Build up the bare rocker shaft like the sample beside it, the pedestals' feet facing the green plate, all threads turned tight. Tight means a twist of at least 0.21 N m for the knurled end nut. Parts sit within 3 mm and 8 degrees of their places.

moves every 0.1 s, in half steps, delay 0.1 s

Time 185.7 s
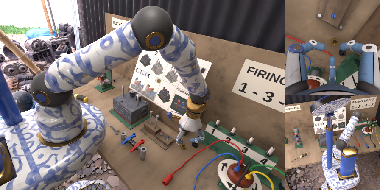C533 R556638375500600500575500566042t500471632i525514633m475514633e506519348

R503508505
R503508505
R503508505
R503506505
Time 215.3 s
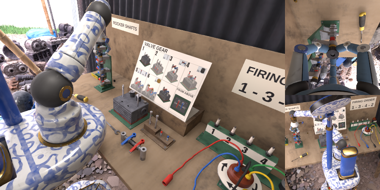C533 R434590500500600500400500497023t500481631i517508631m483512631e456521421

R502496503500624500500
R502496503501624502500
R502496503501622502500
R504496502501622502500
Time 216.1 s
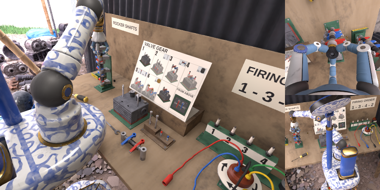C533 R434591500500600500517500599023t500480631i517508631m483511631e448517421

R506496501500622500500
R506496501500622500500
R504496500500622500500
R504496500501622502500
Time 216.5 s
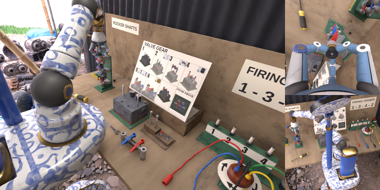C533 R434591500500600499587500549023t500480631i516508631m482510631e444516421

R504496500503622501500
R504496500502622499500i480494486
R504496500500624500500
R502496499500622500500
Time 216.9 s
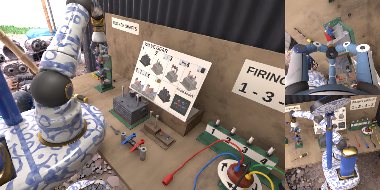C533 R435591500500600500593500463023t500480631i516508631m481510632e440515420

R502496499500620500500e487498499
R502494499501606502500
R500494500501588502500
R500496500502552499500
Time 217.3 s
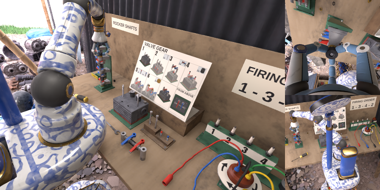C533 R435591500499600500541500409023t500480631i515509631m481510632e437515420

hold
R500494500500502500500
hold
hold
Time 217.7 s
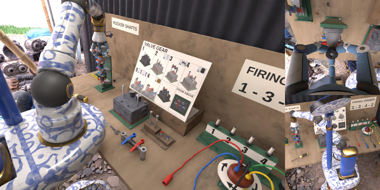C533 R435591500500600500533500405023t500480631i514510631m480509632e437514420

Rt500510494i486493491m517490489
Rt500504498i495497497m506496497
Rt500499500i500500499m501500500
R498496501500492500500t500499500i501501500m499500500
R498498501499456498500t500498499i501501499m499500499
R500500500499416498500t500498499i501500499m499500499
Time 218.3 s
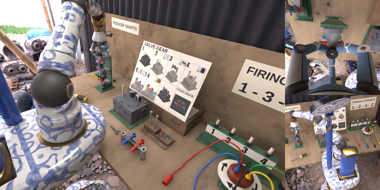C533 R435590500500600500538500407028t500479632i516511632m478511633e437515420

R500500500500392500500t500496500i502501499m498501499
R500500500500384500500t500498500m498502499
R500500500500380500500i502501500m499501500
R500500500500378500500t500499500i503501500m501501500
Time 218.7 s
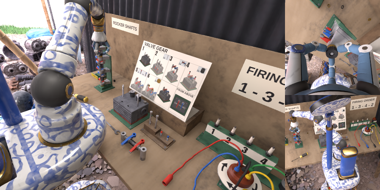C533 R435590500500600500592500461033t500476631i518512631m476511632e440515420

R501500497500378500500t500499501i503501501
R499500498500378500500i503500501
R500500500499378498500i502500501m501501500
R500500500499380498500e525510503
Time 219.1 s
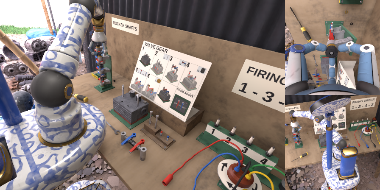C533 R434590500500600500588500548035t500475632i521513632m477512632e444516420

R501500497500380500500
R502498499500380500500
R500500500500378500500
R499500498500378500500
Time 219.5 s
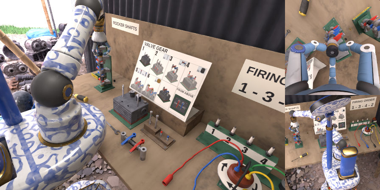C533 R435590500500600500519500598035t500474632i522513632m478513632e449518421

R501500497500378500500
R502500499500380500500
R500500500499380498500
R500500500499378498500
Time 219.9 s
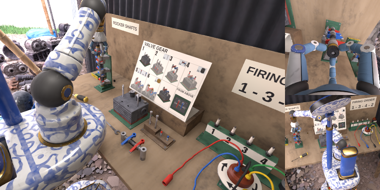C533 R435590500500600500436500577035t500474632i522513632m478513632e453519421

R500500500500378500500
R500500500500378500500e523516502
R502500499500380500500
R502500499500380500500
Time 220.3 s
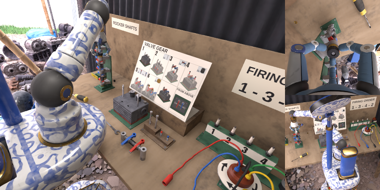C533 R435590500500600500400500498035t500474632i522513632m478513632e457522422

R500500500500378500500
R500500500502378499500
R500500500502380499500
R500500500500382500500
